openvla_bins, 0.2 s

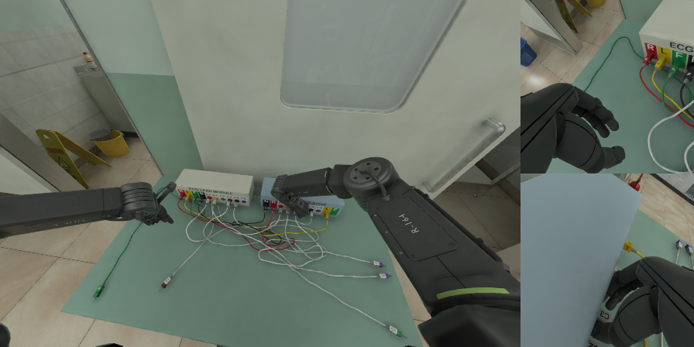R 158 162 754, -9 54 83, 96 26 -6, 20, tips 11 23 104, 20 55 106, 5 56 105, -9 35 48, -19 35 44. L -309 154 582, 30 67 68, 83 17 -53, 17, tips 12 -24 104, 20 -53 105, 5 -55 105, -8 -34 55, -18 -33 50. Base. Camera 695, 0 -70 -71

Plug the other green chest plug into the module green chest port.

127 125 106 129 125 125 60 129 129 128 128 128 128 128 127 128 128 128 130 128 128 129 128 128 128 128 128 128 54 128 128 128 128 128 128 128 128 128 128 128 128 128 128 128 128 128 128
